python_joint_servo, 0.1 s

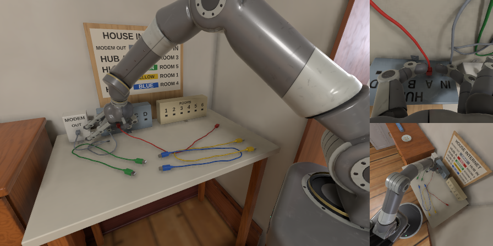R joints -8 44 -3 81 -30 34 -54, 832 30 867, 48 -15 -87, 36 93 4, 15, tips 0 -21 157, 30 125 157, 0 18 160, -30 125 157. Torso joints 662. Base. Camera 164 402 1223, 55 -72 -42, -79 -61 1
arm.servo_j([-0.142, 0.771, -0.046, 1.405, -0.517, 0.590, -0.944])
arm.gripper.move(0.015)
arm.move_thumb(0.000, -0.021, 0.157)
arm.move_index(0.030, 0.125, 0.157)
arm.move_middle(0.000, 0.018, 0.160)
arm.move_ring(-0.030, 0.125, 0.157)
torso.move(0.662)
base.move(0.000, 0.000, 0.000)

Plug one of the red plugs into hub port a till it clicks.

arm.gripper.move(0.008)
arm.move_thumb(0.000, -0.018, 0.157)
arm.move_index(0.030, 0.126, 0.156)
arm.move_middle(0.000, 0.013, 0.160)
